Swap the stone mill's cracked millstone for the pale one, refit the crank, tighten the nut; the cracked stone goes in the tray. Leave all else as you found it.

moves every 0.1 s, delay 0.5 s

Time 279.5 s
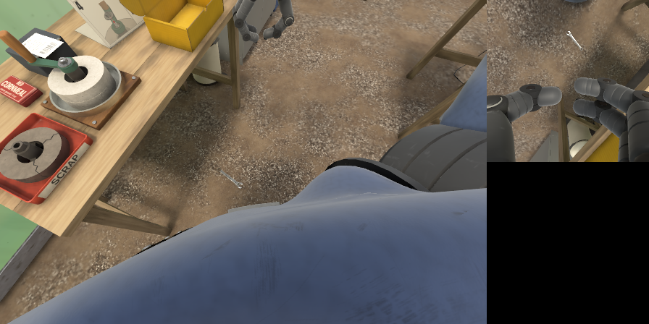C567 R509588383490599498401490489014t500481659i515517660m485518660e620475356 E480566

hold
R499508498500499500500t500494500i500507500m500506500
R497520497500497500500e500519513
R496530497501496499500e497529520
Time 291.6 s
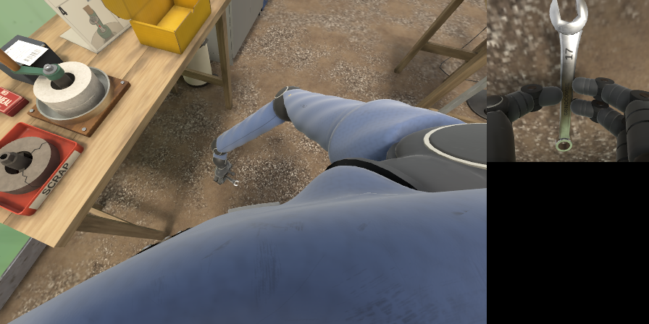C567 R467803360500600500442500418010t500482659i515514660m485514660e540635363 E480566

hold
R502493501t500510494i500491495m500491495
R505485502500499500500
R508472504500498500500t500511493i500490494
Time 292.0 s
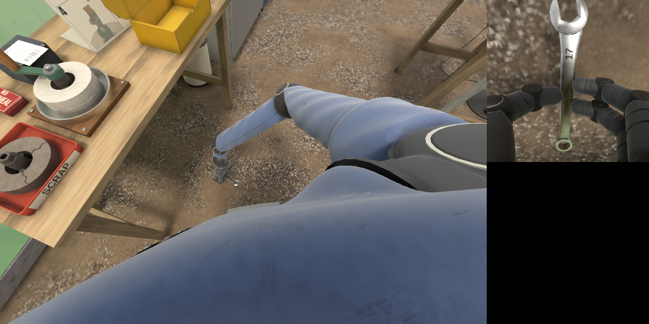C567 R467802360500600500442500418010t500482659i515515660m485514660e540633365 E480566

R512460506500498500500
R515452509500497500500t500512493i500489494m500490495e525468523
R516450508500497499500e523465523
R516448508499497499500t500513492i500489493m500489494
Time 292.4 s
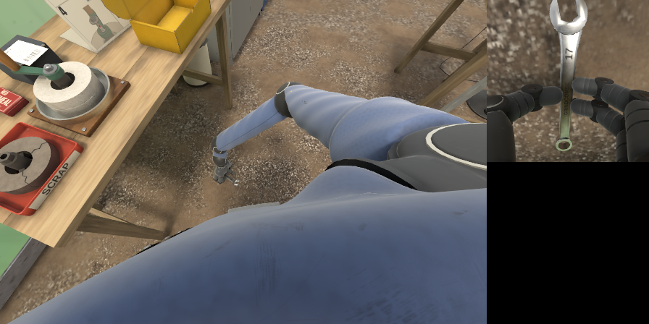C567 R468800360500600500442500418010t500482659i515514661m485514661e541633366 E480566

R517448508499497499500
R516448508499496500500
R515448508499496500500e524465515
R516447509500497499500e522462515
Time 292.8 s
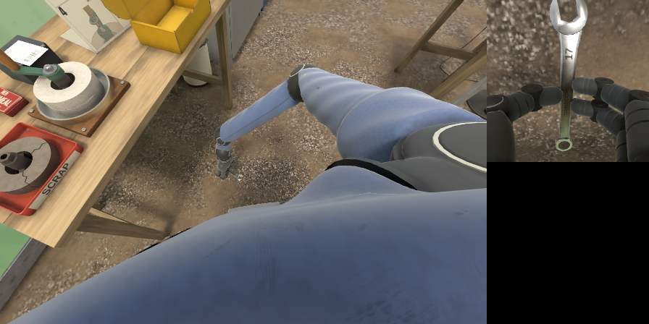C567 R473783362500600501446500416010t500482659i515514661m485514661e551622374 E480566

R515447508500497499500e521463513
R514447508499497499500e523465510
R514447509499496499500e521465508
R513447509500496499500e520463508
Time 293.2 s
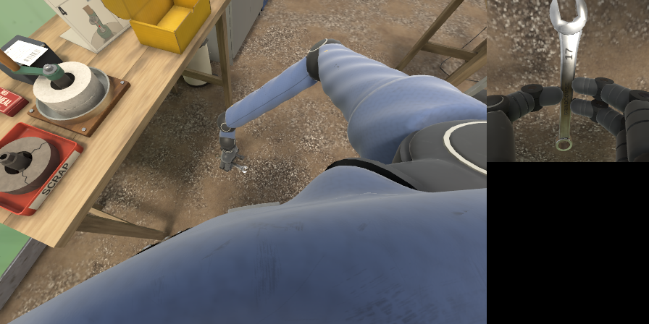C567 R480760366499600500450500413010t500482659i515514661m485514661e563607382 E480566

R512447508500497499500e520463507
R512447508499497499500e520464505
R511446508499497499500e519463504
R510446508500497499500
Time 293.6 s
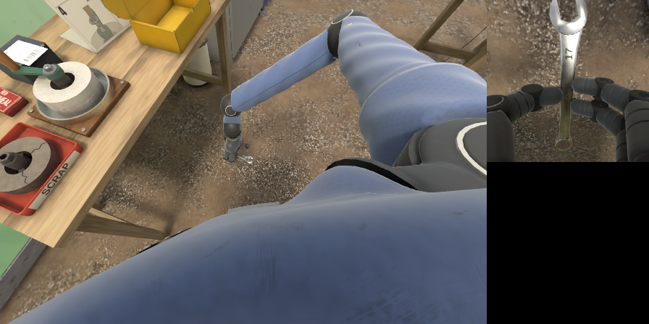C567 R487738369499600500454500411010t500482659i515514661m485514661e573591387 E480566

R508446508500497499500
R508446509499496499500
R508446509499496499500e516465499
R507445508500497500500e516462498
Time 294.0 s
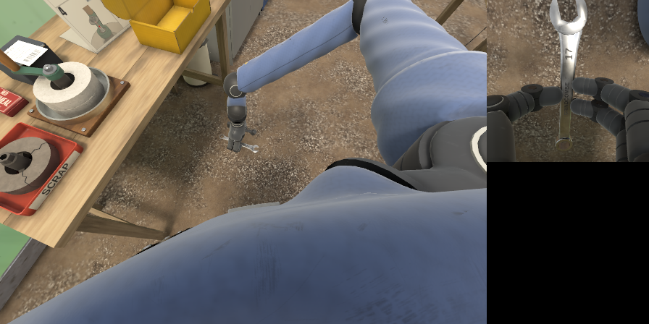C567 R493715373500600500459500409010t500482659i515514661m485514661e583575390 E480566

R506445508500497499500
R505445508499497499500
R504444509499497499500
R504446508500497499500e512466495
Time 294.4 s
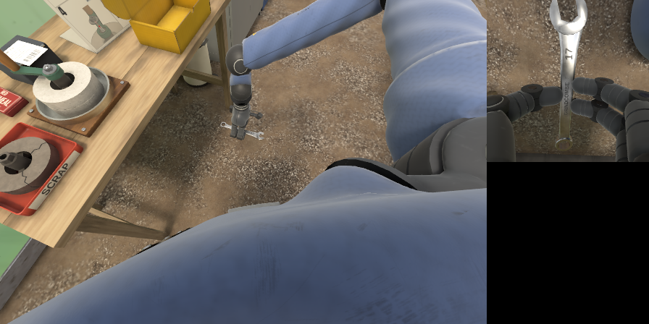C567 R497692376500600500464500407010t500482659i515514661m485514661e591560390 E480566

R504445508500497499500
R503445508500497499500
R504447507500496499500
R504445508500496500500e512470490
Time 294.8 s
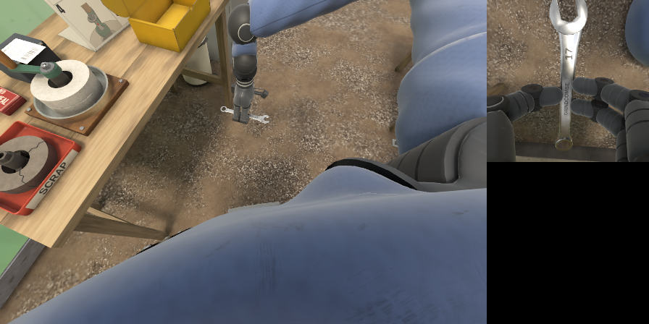C567 R500667380499600500468500405010t500482659i515514661m485514661e598542388 E480566

R504445508499497500500e511468489
R503445507499497499500
R503445507500497499500
R503444508500497499500
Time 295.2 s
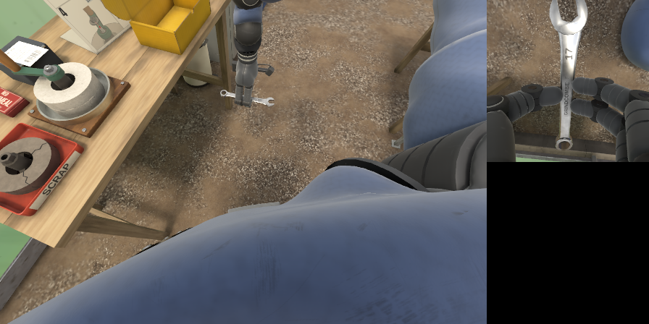C567 R502646383500600500473500404010t500482659i515514661m485514661e604530385 E480566

R504444508500497499500e507471489
R504445507500497499500e506465487
R504445507500497500500e506460483
R504445508500496500500e503457481
